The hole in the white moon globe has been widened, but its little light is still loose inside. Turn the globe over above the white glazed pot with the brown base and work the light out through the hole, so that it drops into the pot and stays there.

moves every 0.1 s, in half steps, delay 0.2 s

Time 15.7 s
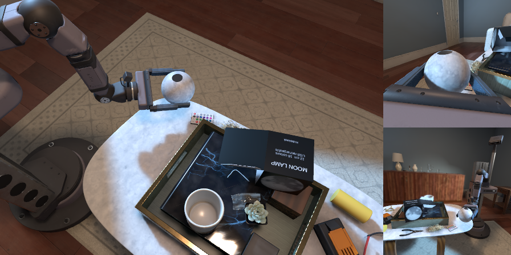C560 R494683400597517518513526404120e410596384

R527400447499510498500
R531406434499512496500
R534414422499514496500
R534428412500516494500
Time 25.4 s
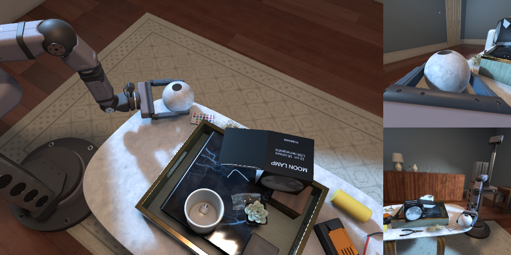C560 R494700401597515518515519403122e413615386

hold
R498500499
R494498498
R490492497
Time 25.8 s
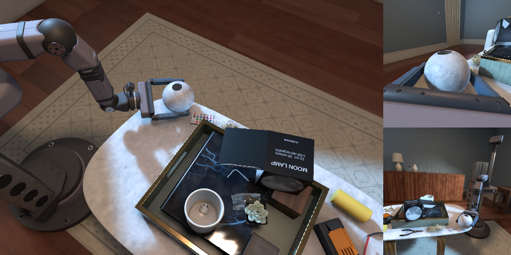C560 R494700401597515518515519403128e413615386

R485484496499498504500
R479478492500498508500
R474470489499498512500
R472466488497498518500
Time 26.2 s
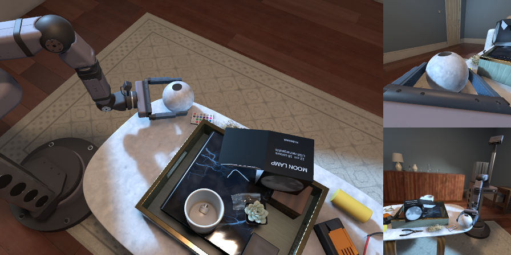C560 R491698401597518519515519403128e413612386

R474460489495498526500
R478456488494498531500
R486454490494500536500
R496456493494504538500
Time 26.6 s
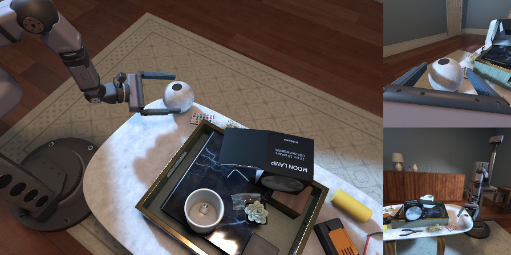C560 R485690398592533519513519403128e410595383

R507454496494506538500
R518454503494504538500
R528454512496504538500
R528460518497502534500
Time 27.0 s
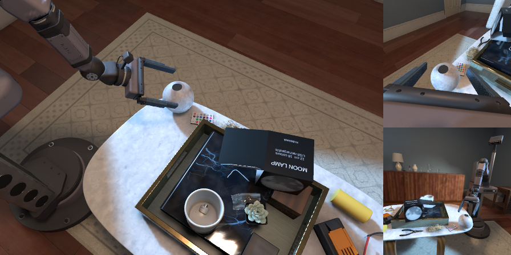C560 R485680397580558515506518402128e399572381

R528466518498502531500
R524476513498502522500
R517484507498500516500
R510492503
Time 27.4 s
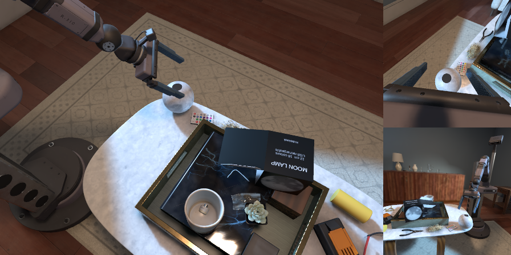C560 R491671400565575513500517401128e392564381

R504498501499500504500
hold
hold
R500500500
